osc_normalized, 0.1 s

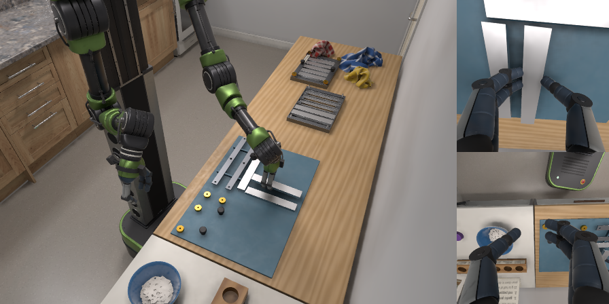R 343 -365 1084, 0 0 -100, -23 97 0, 39, tips 0 -28 145, 12 27 147, -12 27 147. L 579 58 900, 0 0 -100, -17 99 0, 27, tips 0 21 145, 12 -22 146, -12 -23 147. Base. Camera 956 -752 1904, -42 59 -69, 82 58 0

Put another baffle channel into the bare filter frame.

[0.000, 0.000, 0.000, 0.000, 0.000, 0.000, 0.39, 0.000, 0.000, 0.000, 0.000, 0.000, 0.000, 0.000, 0.000, 0.000, -0.014, 0.107, 0.067, -0.017, 0.007, 0.002, 0.81, 0.000, 0.000, 0.000, 0.000, 0.000, 0.000, 0.000, 0.000, 0.000, 0.000, 0.000, 0.000]
